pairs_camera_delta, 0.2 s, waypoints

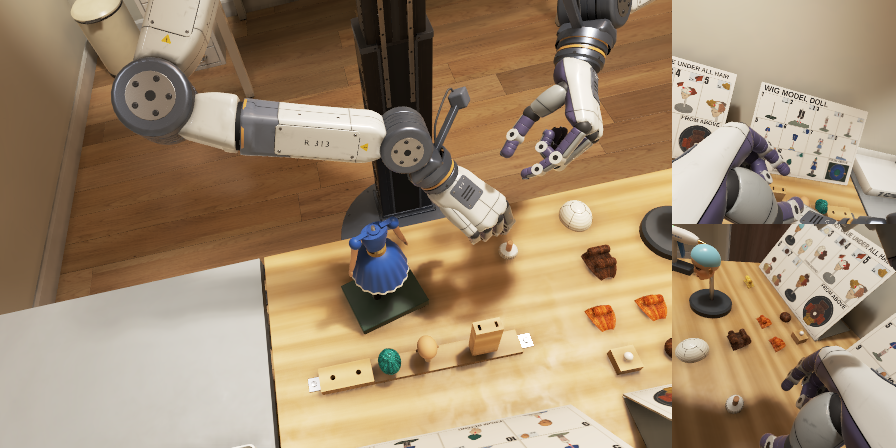R 235 -8 816, 29 33 90, 75 50 -43, 33, tips 15 14 125, 15 80 125, 7 44 74, -10 40 66, -22 39 59. L 238 -83 657, -65 66 37, -41 -72 56, 14, tips 15 -26 124, 15 -68 126, 7 -44 74, -10 -40 66, -21 -39 59. Base. Camera 861, -15 -55 -82

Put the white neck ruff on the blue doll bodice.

R: position x=+40 y=+8 z=+38 rotation rx=-8.6 ry=-5.9 rz=-1.2 grip=-1 thumb thumb_x=+0 thumb_y=+0 thumb_z=+0 middle middle_x=+0 middle_y=+0 middle_z=+0 ring ring_x=+0 ring_y=+0 ring_z=+0 little little_x=+1 little_y=+0 little_z=-1 | L: position x=-1 y=+0 z=+0 rotation rx=+0.0 ry=+0.1 rz=+0.1 grip=-1 thumb thumb_x=+0 thumb_y=+0 thumb_z=+0 index index_x=+0 index_y=+0 index_z=+0 middle middle_x=+0 middle_y=+0 middle_z=+0 ring ring_x=+0 ring_y=+0 ring_z=+0 little little_x=+1 little_y=+0 little_z=-2
